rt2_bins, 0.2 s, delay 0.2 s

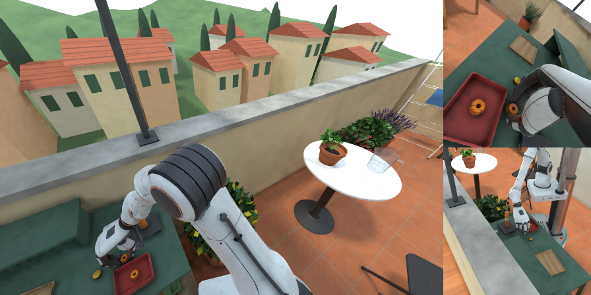R 350 485 794, -1 0 -100, -21 98 0, 32, tips 21 40 177, 34 94 178, 9 93 178, -14 57 94, -31 56 85. Base. Camera 25 142 1565, 77 -16 -62, -20 -98 0

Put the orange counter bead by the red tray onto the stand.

0 128 128 128 128 128 128 241 129 127 127 128 132 128 128 127 127 128 128 128 128 128 128 128 128 128
